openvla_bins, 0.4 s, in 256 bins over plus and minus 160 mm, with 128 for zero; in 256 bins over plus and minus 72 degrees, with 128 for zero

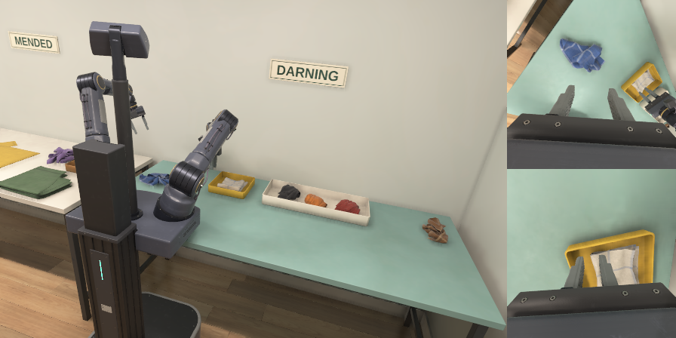R -232 -16 1830, -7 92 40, 40 -34 85, 24. L -622 -218 1774, 29 89 36, 89 -39 24, 55. Base. Camera 861, 8 -92 -40

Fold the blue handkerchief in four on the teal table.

102 128 129 128 125 126 56 114 135 120 124 113 108 127 128 128 128
